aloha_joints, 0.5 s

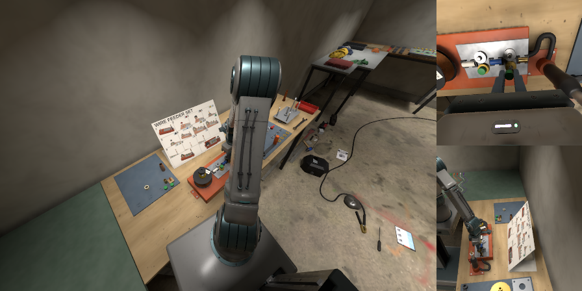R joints 41 28 7 124 -7 29 -40, 395 -234 113, 0 0 -100, 19 -98 0, 18. Torso joints 595. Base. Camera -9 107 766, 57 -36 -73, -54 -84 0
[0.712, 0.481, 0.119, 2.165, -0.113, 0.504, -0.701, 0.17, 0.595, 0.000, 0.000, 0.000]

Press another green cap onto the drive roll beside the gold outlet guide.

[0.713, 0.499, 0.113, 2.163, -0.119, 0.487, -0.701, 0.07, 0.595, 0.000, 0.000, 0.000]
